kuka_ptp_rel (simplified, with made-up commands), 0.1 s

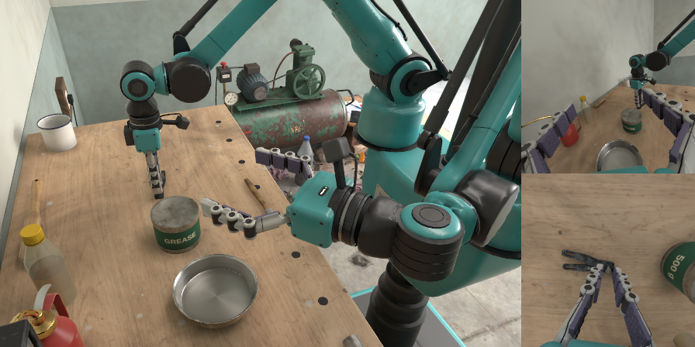R joints 7 44 132 0 90 1, 617 -247 42, 0 0 -100, 14 99 0, 19. L joints 23 19 152 86 75 94, 532 120 291, 61 -79 -7, -79 -62 5, 116. Torso joints 197. Camera 649 543 619, -28 -76 -59, -94 35 1

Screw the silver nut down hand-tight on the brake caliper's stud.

R: PTP_REL {A1 0.01, A2 0.07, A3 -0.10, A4 0.05, A5 0.12, A6 -11.46}
